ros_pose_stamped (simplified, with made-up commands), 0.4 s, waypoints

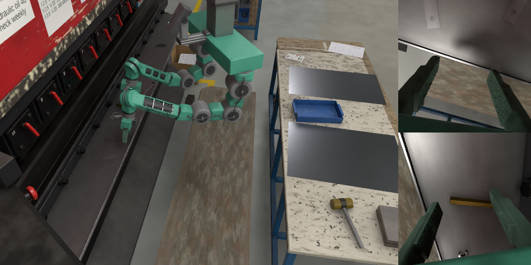R 491 -182 1048, 21 -3 -98, 89 -40 20, 72. L 587 110 1044, 20 -4 -98, -46 -88 -6, 72. Base. Camera 780 1505 2247, -31 -69 -65, -92 40 0
right_pose: {position: {x: 0.4914, y: -0.1819, z: 1.0482}, orientation: {x: 0.834, y: 0.542, z: 0.077, w: 0.071}}
right_gripper: {position: 0.0718}
left_pose: {position: {x: 0.5866, y: 0.1098, z: 1.0440}, orientation: {x: -0.965, y: 0.241, z: -0.103, w: 0.007}}
left_gripper: {position: 0.0720}
base: {forward: 0.0000, left: 0.0000, turn_left: 0.000}

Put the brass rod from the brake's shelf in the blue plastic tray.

right_pose: {position: {x: 0.4912, y: -0.1808, z: 1.0479}, orientation: {x: 0.834, y: 0.542, z: 0.076, w: 0.071}}
left_pose: {position: {x: 0.5867, y: 0.1107, z: 1.0444}, orientation: {x: -0.965, y: 0.241, z: -0.105, w: 0.006}}
base: {forward: -0.0658, left: -0.0364, turn_left: -0.208}
